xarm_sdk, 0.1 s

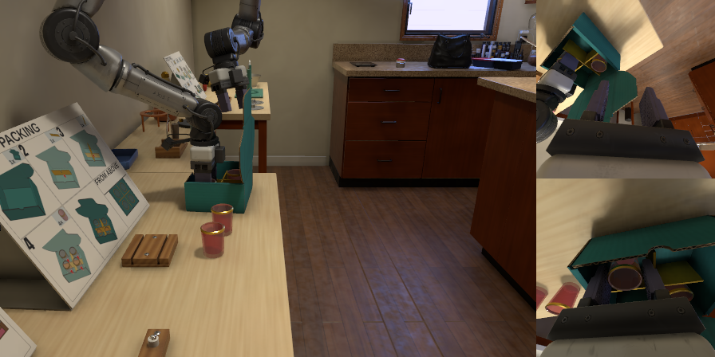R 114 -168 861, 0 0 -100, -41 91 0, 49. L 77 26 1020, 28 -6 -96, 36 93 5, 49. Base. Camera 753 -1000 1256, -45 82 -35, 87 49 1
right.set_servo_cartesian([113.8, -167.6, 860.8, -180.0, 0.2, -155.9])
right.set_gripper_position(446)
left.set_servo_cartesian([76.7, 25.5, 1020.4, 177.2, 16.2, 158.3])
left.set_gripper_position(445)
base.move(0.0, 0.0, 0.0)

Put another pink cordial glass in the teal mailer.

right.set_servo_cartesian([114.9, -169.3, 880.5, -180.0, 0.2, -155.9])
left.set_servo_cartesian([76.8, 25.4, 1020.5, 177.2, 16.2, 158.3])
